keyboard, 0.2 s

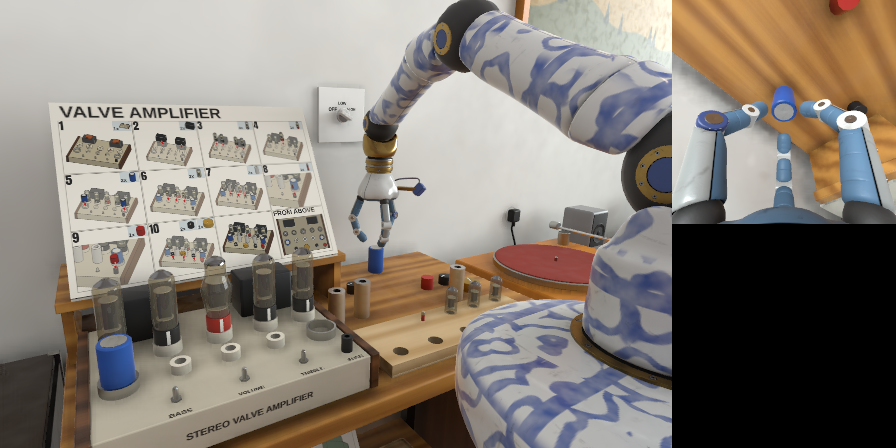R 94 268 928, 0 100 1, -70 0 -71, 43, tips 0 -29 146, 26 14 147, -25 15 146. Base. Camera 1151, 0 25 97, 100 -1 0

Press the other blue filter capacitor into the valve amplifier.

> a1
